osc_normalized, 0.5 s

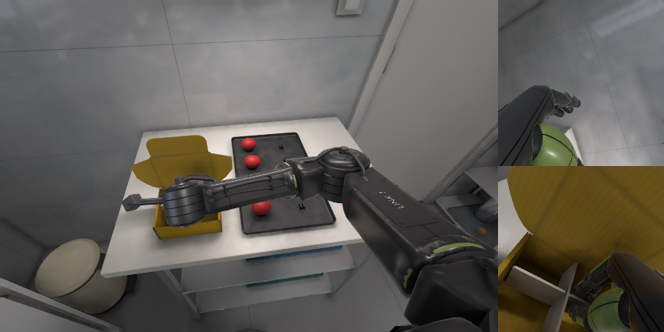R 464 38 876, 12 1 -99, 98 -18 12, 0, tips 15 39 124, 24 52 126, 6 54 125, -10 42 56, -22 42 51. L 273 466 1201, 72 -68 11, -68 -67 31, 96, tips 15 12 123, 21 -106 124, 4 -106 125, -13 -107 122, -28 -104 102. Base. Head -13 46. Camera 100 -16 1374, 68 -16 -72, -23 -97 0

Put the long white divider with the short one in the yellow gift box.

[0.001, 0.001, -0.118, 0.000, 0.000, 0.000, 1.00, 0.000, 0.000, 0.000, 0.000, 0.000, 0.000, 0.000, 0.000, 0.000, 0.000, 0.000, 0.000, 0.000, 0.000, 0.000, 0.000, 0.000, 0.000, 0.000, 0.000, 0.000, -1.00, 0.000, 0.000, 0.000, 0.000, 0.000, 0.000, 0.000, 0.000, 0.000, 0.000, 0.000, 0.000, 0.000, 0.000, 0.000, 0.000, 0.000, 0.000, 0.000, 0.000]
